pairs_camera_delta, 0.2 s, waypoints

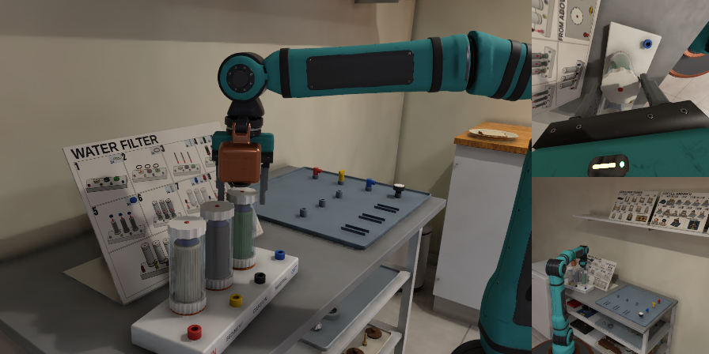R -45 37 872, -4 96 28, 100 4 1, 68. Camera 461, 4 -96 -28

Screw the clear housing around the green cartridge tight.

position x=+0 y=+0 z=+1 rotation rx=+0.0 ry=+0.0 rz=-0.1 grip=-18
